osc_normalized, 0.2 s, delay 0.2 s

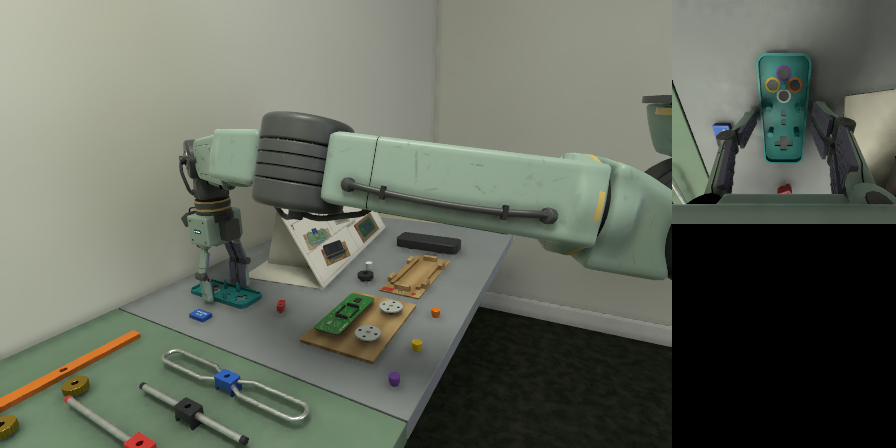R 894 -50 21, 0 0 -100, -1 -100 0, 70. Base. Camera 328 425 342, 52 -81 -28, -85 -53 -4

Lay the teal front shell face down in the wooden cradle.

[0.000, 0.000, 0.000, 0.006, -0.002, 0.000, 0.14, 0.000, 0.000, 0.000]
